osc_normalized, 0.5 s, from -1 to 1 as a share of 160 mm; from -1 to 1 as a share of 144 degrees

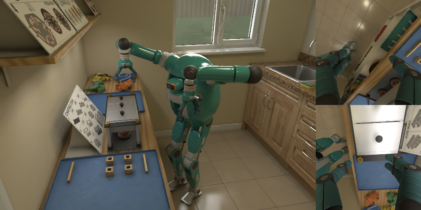R 440 -145 285, 2 0 -100, 88 -48 2, 79, tips 0 -49 145, 12 47 147, -12 48 147. L 359 342 204, 1 1 -100, 100 1 1, 100, tips 0 59 145, 12 -58 147, -12 -58 147. Base. Camera 1136 1076 775, -55 -71 -43, -79 62 -1

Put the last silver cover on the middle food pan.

done
